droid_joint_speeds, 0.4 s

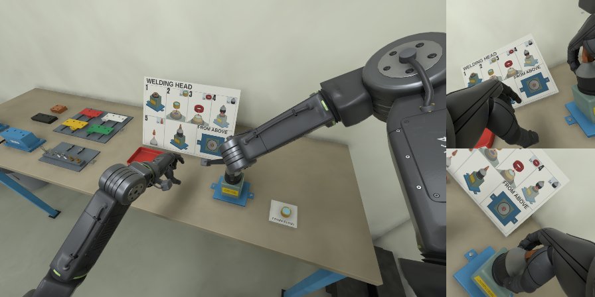R joints 113 19 -133 114 57 -63 121, 503 -81 126, -1 0 -100, 97 -24 -1, 45, tips 14 9 104, 20 67 105, 5 67 105, -8 34 51, -17 34 46. L joints 17 27 -25 124 25 -68 35, 505 89 141, 20 -37 -91, -95 16 -28, 37, tips 13 -5 105, 12 -73 106, 5 -37 63, -9 -34 56, -18 -33 50. Torso joints 791. Base. Head -6 45. Camera 135 -8 603, 70 -7 -71, -11 -99 0

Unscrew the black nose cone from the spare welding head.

[-0.20, 0.59, 0.19, -0.17, 0.40, 1.14, -2.55, 0.63, -0.003, 0.001, 0.000, 0.002, 0.001, 0.001, 0.000, 0.000, 0.000, 0.000, 0.000, -0.003, 0.000, 0.001, -0.003, -0.01, 0.00, 0.00, 0.01, 0.00, 0.00, 0.00, 0.54, 0.000, 0.000, 0.000, 0.000, 0.000, 0.000, 0.000, 0.000, 0.000, 0.000, 0.000, 0.000, 0.000, 0.000, 0.000, 0.001, 0.000, 0.000, 0.002, 0.00, 0.00]
